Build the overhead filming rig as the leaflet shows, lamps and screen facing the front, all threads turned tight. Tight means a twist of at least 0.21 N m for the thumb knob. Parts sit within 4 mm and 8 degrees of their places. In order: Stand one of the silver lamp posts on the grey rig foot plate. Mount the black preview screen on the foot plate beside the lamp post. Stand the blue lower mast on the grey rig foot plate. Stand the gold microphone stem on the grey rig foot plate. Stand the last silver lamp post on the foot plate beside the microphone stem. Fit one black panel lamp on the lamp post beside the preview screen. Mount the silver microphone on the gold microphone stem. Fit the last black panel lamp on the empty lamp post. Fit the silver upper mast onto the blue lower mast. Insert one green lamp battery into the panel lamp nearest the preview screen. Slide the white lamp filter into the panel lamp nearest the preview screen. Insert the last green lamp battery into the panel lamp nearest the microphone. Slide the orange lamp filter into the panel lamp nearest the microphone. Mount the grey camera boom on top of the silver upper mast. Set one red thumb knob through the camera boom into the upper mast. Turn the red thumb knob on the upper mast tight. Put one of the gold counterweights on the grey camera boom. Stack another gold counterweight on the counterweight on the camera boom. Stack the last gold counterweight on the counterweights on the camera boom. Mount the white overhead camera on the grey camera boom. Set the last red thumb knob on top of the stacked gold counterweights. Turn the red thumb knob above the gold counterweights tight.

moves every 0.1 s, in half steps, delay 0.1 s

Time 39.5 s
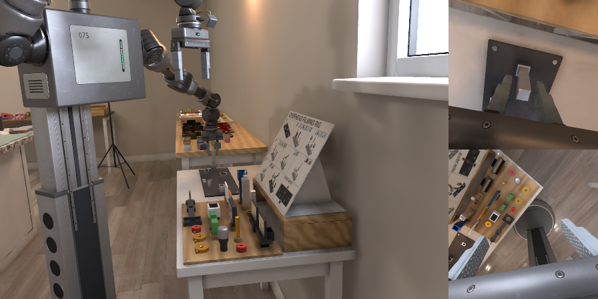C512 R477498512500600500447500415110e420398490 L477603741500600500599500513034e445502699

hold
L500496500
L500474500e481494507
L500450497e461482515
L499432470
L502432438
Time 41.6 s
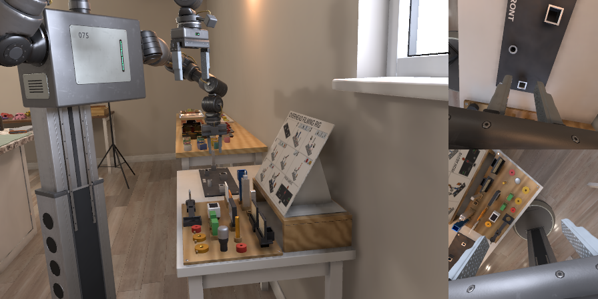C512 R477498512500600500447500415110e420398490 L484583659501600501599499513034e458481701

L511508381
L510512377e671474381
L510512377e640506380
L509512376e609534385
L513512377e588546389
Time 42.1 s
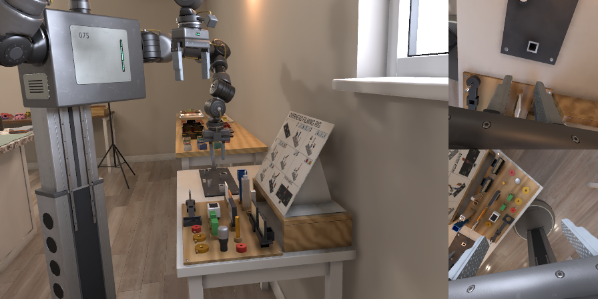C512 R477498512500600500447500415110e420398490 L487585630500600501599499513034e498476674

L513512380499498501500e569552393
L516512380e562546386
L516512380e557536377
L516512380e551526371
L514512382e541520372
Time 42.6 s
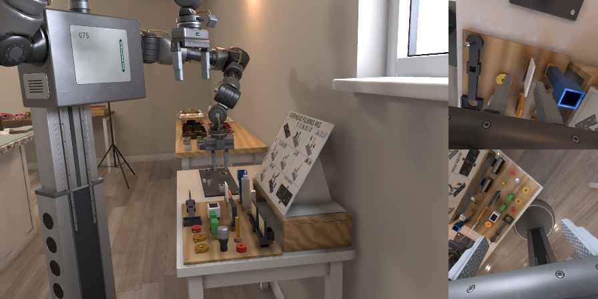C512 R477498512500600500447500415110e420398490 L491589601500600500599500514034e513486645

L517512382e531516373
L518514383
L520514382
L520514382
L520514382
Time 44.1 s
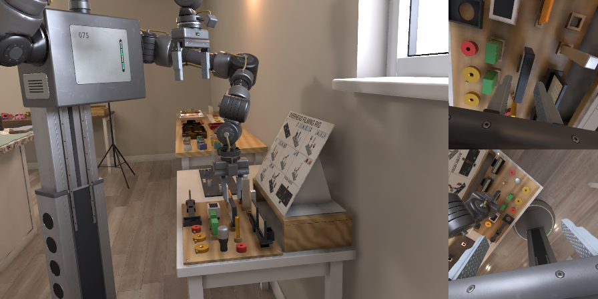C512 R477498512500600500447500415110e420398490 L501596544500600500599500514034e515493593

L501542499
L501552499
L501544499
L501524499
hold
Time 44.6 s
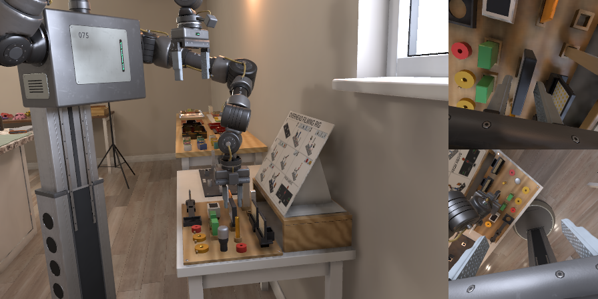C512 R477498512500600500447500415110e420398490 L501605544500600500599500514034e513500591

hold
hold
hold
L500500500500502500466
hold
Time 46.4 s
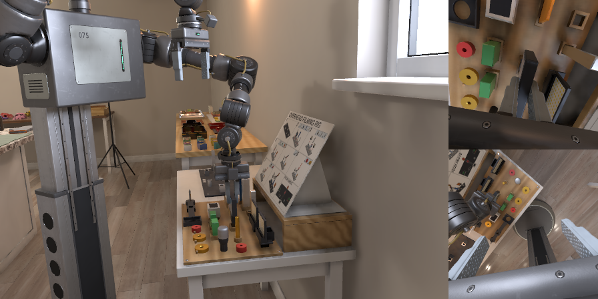C512 R477498512500600500447500415110e420398490 L501599544500600500599500513015e514496592

L500444514
L501418535
L500414561
L501424588
L500440605
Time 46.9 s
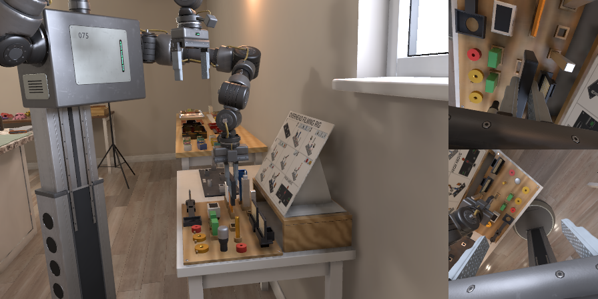C512 R477498512500600500447500415110e420398490 L501582554500600500599500513015e519484604

L500458616e507462612
L498470617
L494480622
L490486620
L487492620
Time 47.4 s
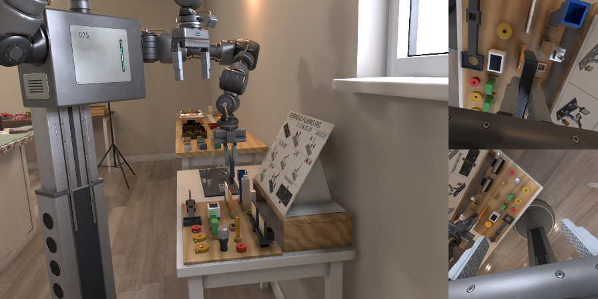C512 R477498512500600500447500415110e420398490 L500575583500600500599500513015e518478633

L483498621
L479504623
L474508621
L470512617500498500500
L469514615
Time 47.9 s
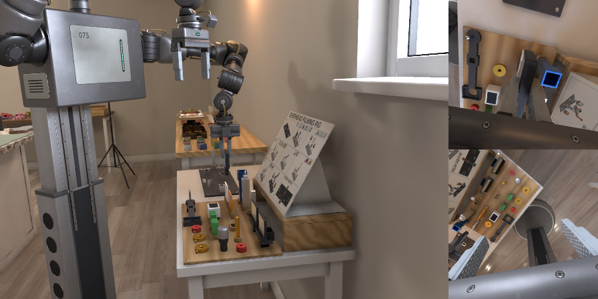C512 R477498512500600500447500415110e420398490 L495576612500600500599500513015e505478664

L466516615
L466520615
L465522617
L466522615
L467520617
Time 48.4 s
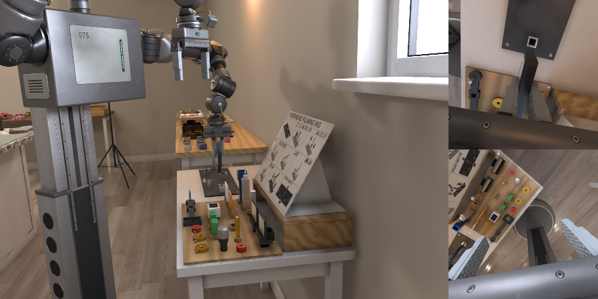C512 R477498512500600500447500415110e420398490 L486581640500600500599500514015e482474689

Re499500499 L467520617e398472564
L469520618e410468553
L472520615e421468539
L472520618e434472529
L474520618501500499500
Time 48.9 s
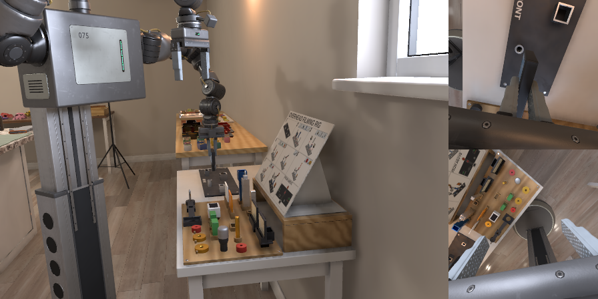C512 R477498512500600500447500415110e420398490 L479587669500600500599500514015e461466701

L476520617
L474520618
L476522617
L476522617e479502507
L477522615e487506504
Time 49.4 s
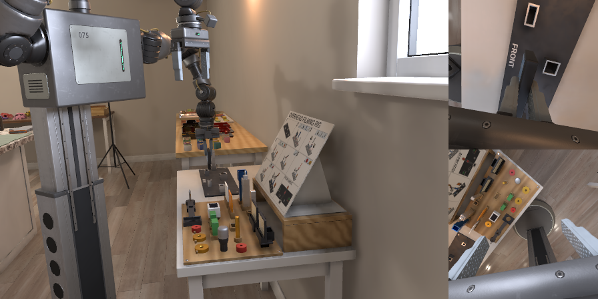C512 R477498512500600500447500415110e420398490 L473592697500600500599500514015e452463703

L479520608e499512501
L485518586e544504486
L490514559e583508471
L492510530e576508472
hold
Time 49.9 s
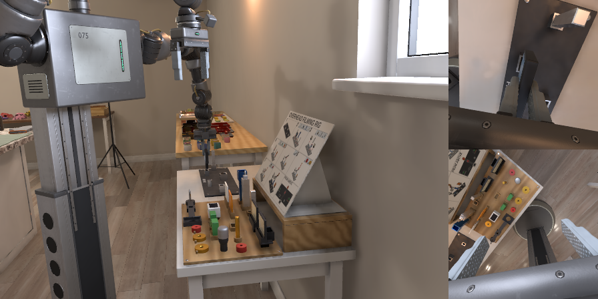C512 R477498512500600500447500415110e420398490 L469596716500600500599500514015e463465700

L500500500
hold
hold
hold
L501500499
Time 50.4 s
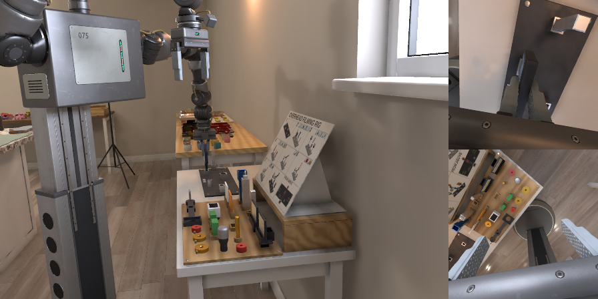C512 R477498512500600500447500415110e420398490 L469597716500600500599500514015e463466699

L503502497499500501500
L500506497e517510492
L499508499497502500500e523512489
L497510500e524514488
L500512500e521514491
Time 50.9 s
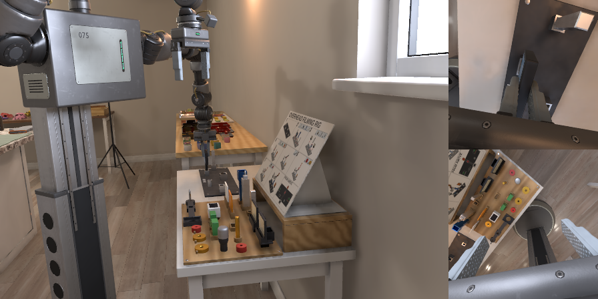C512 R477498512500600500447500415110e420398490 L469598716500600499599500513015e467468698

L500512500e521516491
L499512499
L499512499
L500512497
L499512499
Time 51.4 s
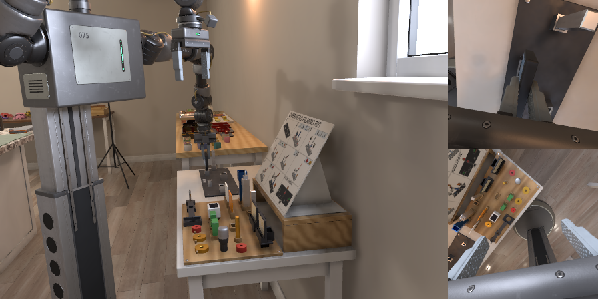C512 R477498512500600500447500415110e420398490 L469601716500600499599500513015e471472696

L499512499
L499512499
L500512497
L500510497
L500510497
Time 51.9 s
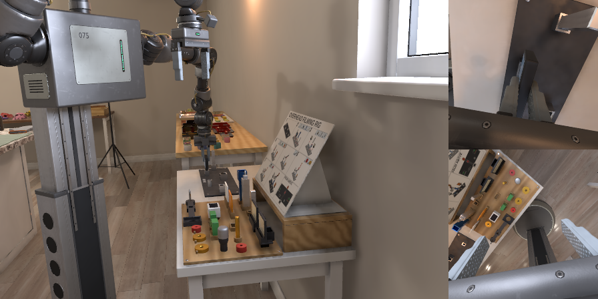C512 R477498512500600500447500415110e420398490 L469605716500600499599500513015e474476694

L500510497
hold
hold
hold
hold
L500500500500500500500
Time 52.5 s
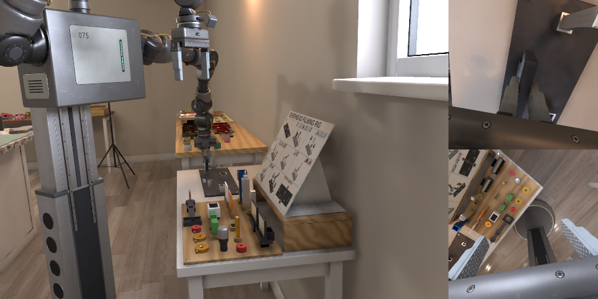C512 R477498512500600500447500415110e420398490 L469606716500600500599500513015e475478693

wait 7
L500500500500500500540
hold
hold
hold
L499500499
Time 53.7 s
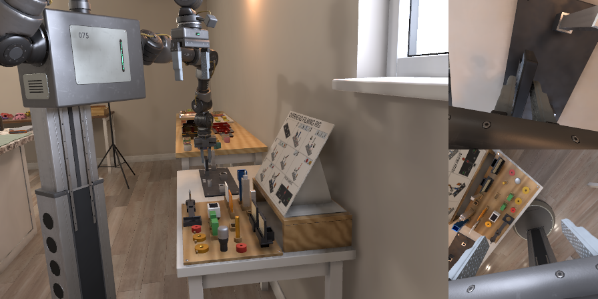C512 R477498512500600500447500415110e420398490 L469606716500600500599500513037e475478693

hold
hold
hold
L500496500
L499474496
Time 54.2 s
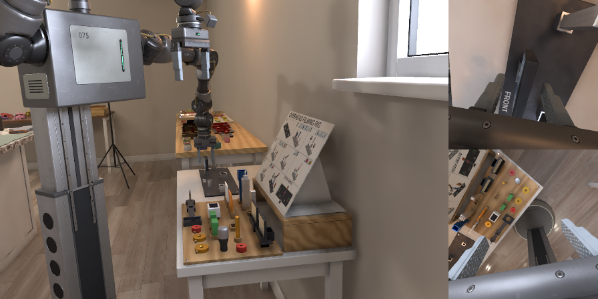C512 R477498512500600500447500415110e420398490 L469606716500600500599500513055e475478693

Re500500500 L502448487e468434522
L505426462499510499500e457406524
L510418435500524500500e461404517
L515432406500536500500e464418512
L518454392499540501500
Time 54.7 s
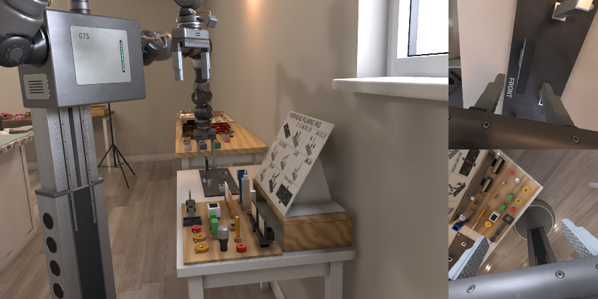C512 R477498512500600500447500415110e420398490 L470592707500600500600500504055e466458698

L521476386499542501500
L521486392499542501500
L521490394500542500500
L521490397500542500500
L525488399500542500500
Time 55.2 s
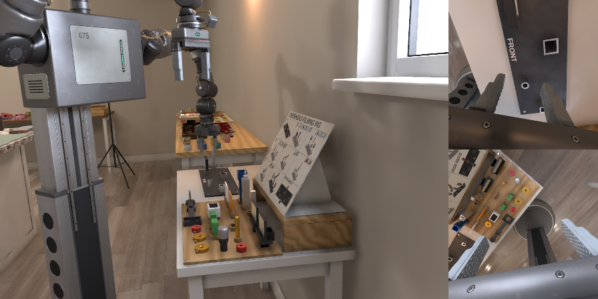C512 R477498512500600500447500415110e420398490 L476586681500600500595500469055e468456697

L529488403500542500500
L536490405500542500500
L540492409500542500500
L543494412500542500500
L545496413500542500500
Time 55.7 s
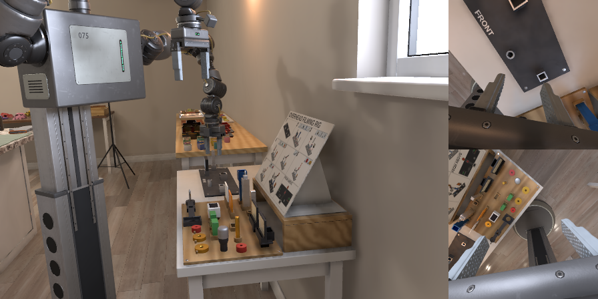C512 R477498512500600500447500415110e420398490 L484584658500600500578500437055e474465694

L546498409500542500500
L546502409500540500500
L548504408500542500500
L550504405500542500500
L553504402500542500500e563562432
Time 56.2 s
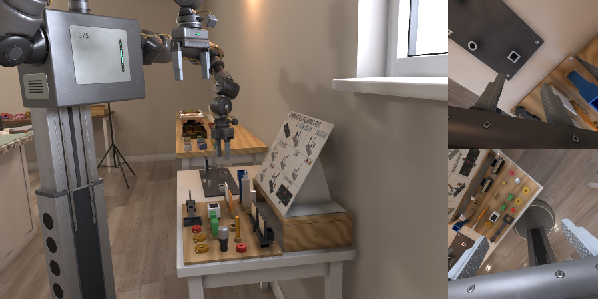C512 R477498512500600500447500415110e420398490 L495584637500600500551500414055e486481685

L554506397500540500500e569556418
L552506398500538500500
L551506402500536500500
L542508419500530500500
L531508440501520499500
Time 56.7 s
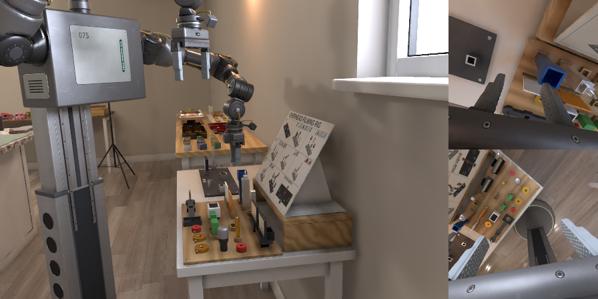C512 R477498512500600500447500415110e420398490 L508585613499600500521500402055e501492666

L516506468501510499500
hold
hold
hold
hold
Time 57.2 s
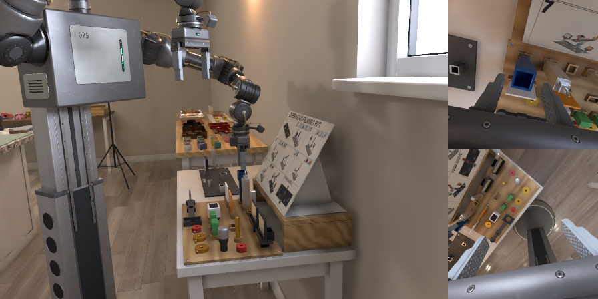C512 R477498512500600500447500415110e420398490 L511586607500600501514501401055e503494661

L500524500
L500544500499502499500
L499554501
L500544500
L499528501
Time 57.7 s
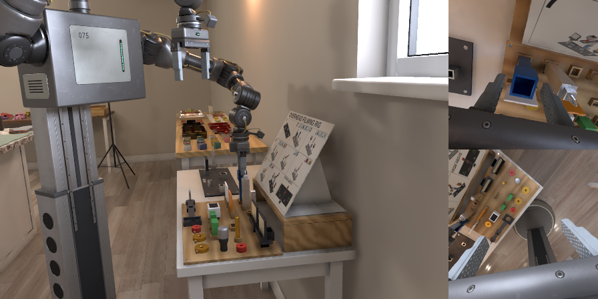C512 R477498512500600500447500415110e420398490 L511594607500600500513500401055e502499660

hold
hold
hold
hold
L501500499500500500460
L500500500500500500460
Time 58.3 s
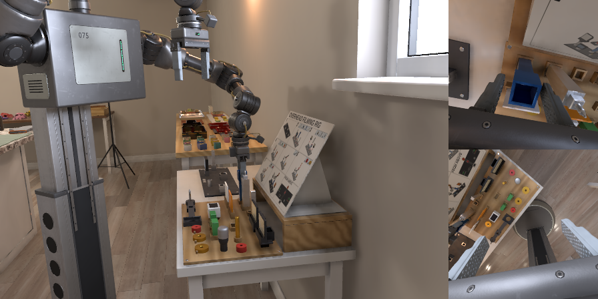C512 R477498512500600500447500415110e420398490 L511596607501600500513500401055e502499660

L499500499500500500460
L499500499500500500460
L499500499500500500466
hold
L500486500
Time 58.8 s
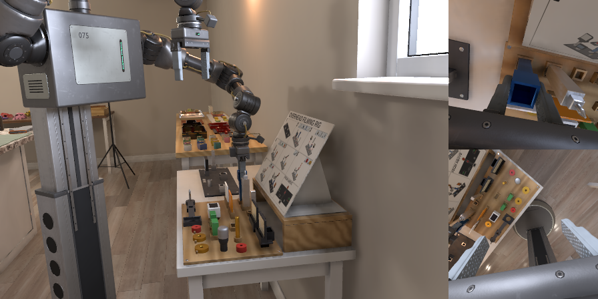C512 R477498512500600500447500415110e420398490 L511596607501600500513500401034e502499660

L500464500
L500458500
L500472500
hold
L500498500
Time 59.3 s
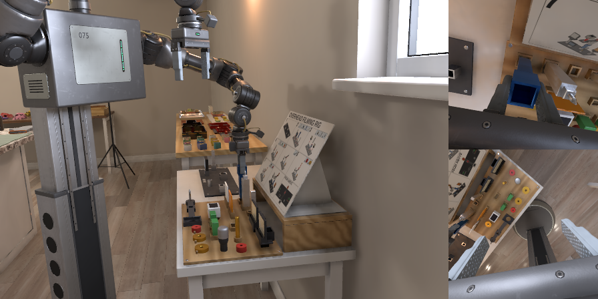C512 R477498512500600500447500415110e420398490 L511590607501600500513500401034e502497661

hold
L498498504
L492490524
L486480549
L481474579
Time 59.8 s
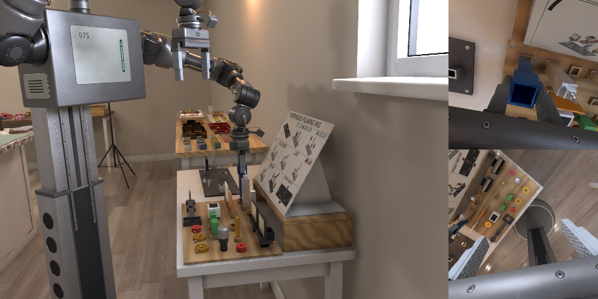C512 R477498512500600500447500415110e420398490 L511589610500600500513500401034e500494665

L476472600
L473476614
L473480617
L473486617
L472490615
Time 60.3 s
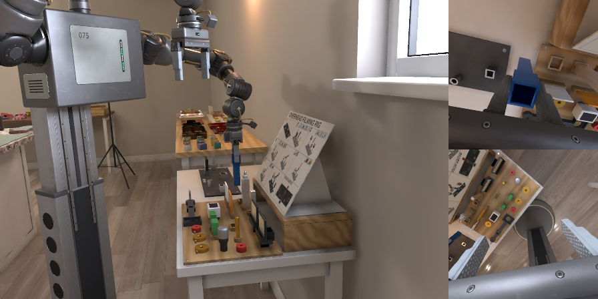C512 R477498512500600500447500415110e420398490 L505584635501600500513500401034e487480684

L470496617500500503500
L473500617
L472504618
L472506618
L473506617e460458522
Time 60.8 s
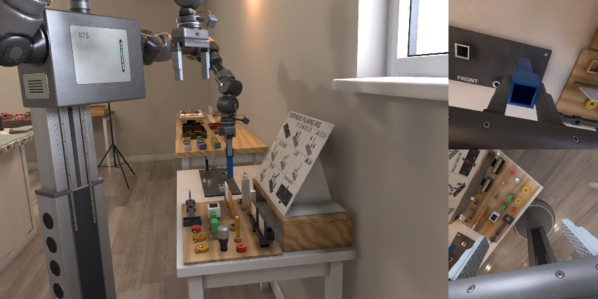C512 R477498512500600500447500415110e420398490 L498584663499600500513500401034e474464694

L473506617
L475508613
L476510606
L482512580
L489512558
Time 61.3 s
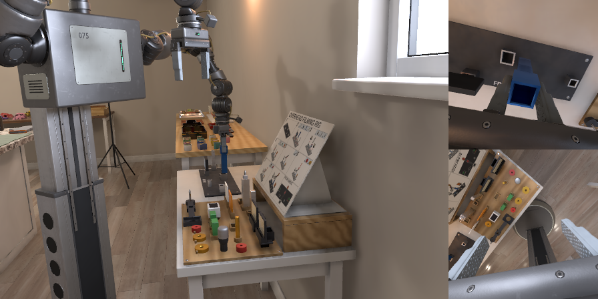C512 R477498512500600500447500415110e420398490 L492586690499600500513500401034e469459697

L494508528
hold
hold
hold
hold
